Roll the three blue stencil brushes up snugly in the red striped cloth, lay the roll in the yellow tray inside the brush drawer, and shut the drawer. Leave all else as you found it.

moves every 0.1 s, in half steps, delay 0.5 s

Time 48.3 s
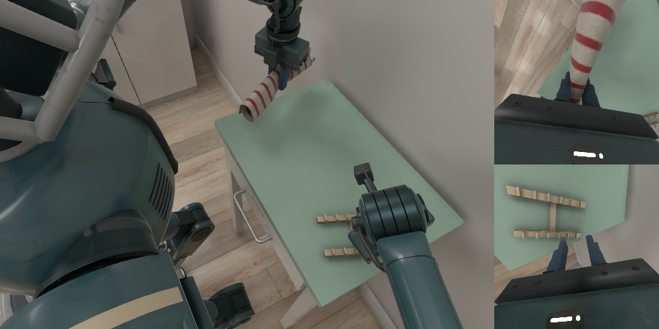C557 R560630296537591519580458542036e540575210 L513627392501600500577499436018e444568422

hold
hold
hold
hold
hold
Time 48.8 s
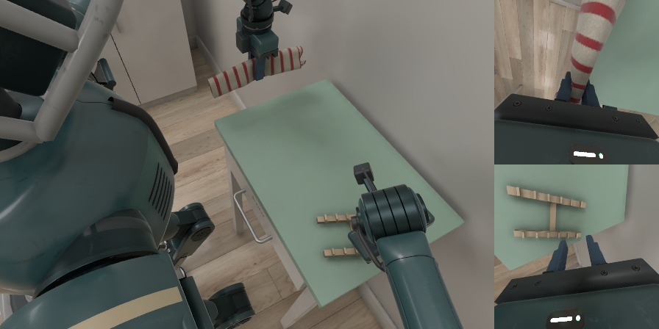C557 R561630296537591519580458542036e540575210 L502626399500600500548500412018e432569426

hold
hold
B495500500
B486500500
B474500500
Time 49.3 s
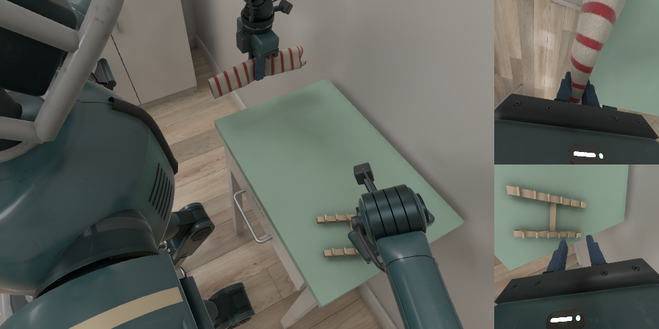C557 R560630296537591519580458542036e540575210 L502626399500600500548500412018e432569426

B463500500
B453500500
B445500500
B439500500
B435500500
